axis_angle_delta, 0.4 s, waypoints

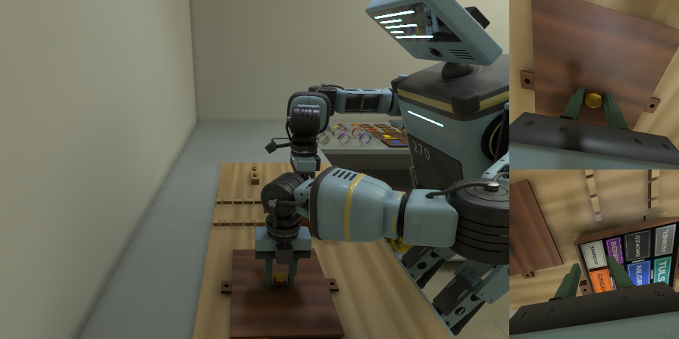R 499 66 121, 0 1 -100, -1 -100 -1, 51. L 577 293 35, -1 0 -100, -100 1 1, 37. Base. Camera 663 809 511, -5 -92 -39, -100 5 2

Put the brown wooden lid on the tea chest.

right position: 0.0 0.0 0.0; rotation: 0.20 -0.20 -0.96 0.8
left position: 0.0 0.0 0.0; rotation: 0.36 -0.92 0.16 0.1; gripper: 3.1
base: 0.0 0.0 0.0
